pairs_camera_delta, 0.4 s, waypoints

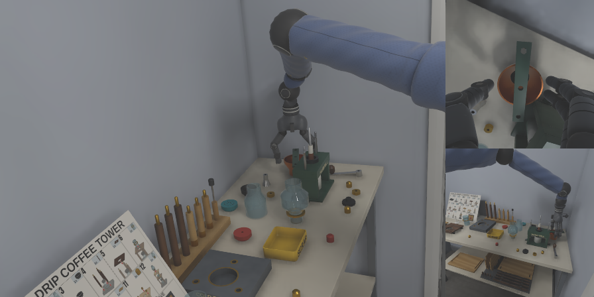R 273 34 1893, 14 92 38, 98 -7 -17, 102, tips 0 -63 177, 15 61 178, -15 61 178. Base. Camera 1620, -13 -92 -37

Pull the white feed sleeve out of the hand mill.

position x=-5 y=-41 z=-21 rotation rx=+0.3 ry=+1.3 rz=+0.5 grip=-30 thumb thumb_x=+0 thumb_y=+13 thumb_z=+0 index index_x=+0 index_y=-18 index_z=+0 middle middle_x=+0 middle_y=-19 middle_z=+0
